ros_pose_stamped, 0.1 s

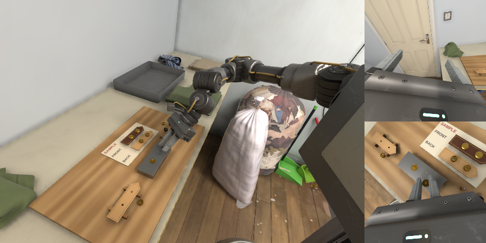R 534 -243 919, 52 35 -78, 55 -84 0, 18. L 483 421 1275, 97 -16 -17, -22 -89 -40, 110. Camera 488 237 1400, -1 -80 -60, -99 -9 13
right_pose: {position: {x: 0.5338, y: -0.2431, z: 0.9187}, orientation: {x: -0.903, y: -0.270, z: -0.319, w: 0.098}}
right_gripper: {position: 0.0183}
left_pose: {position: {x: 0.4830, y: 0.4208, z: 1.2749}, orientation: {x: -0.732, y: 0.221, z: -0.640, w: 0.083}}
left_gripper: {position: 0.1100}

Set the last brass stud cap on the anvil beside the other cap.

right_pose: {position: {x: 0.5486, y: -0.2343, z: 0.9116}, orientation: {x: -0.903, y: -0.270, z: -0.319, w: 0.097}}
right_gripper: {position: 0.0003}
left_pose: {position: {x: 0.4834, y: 0.4211, z: 1.2749}, orientation: {x: -0.732, y: 0.221, z: -0.640, w: 0.082}}
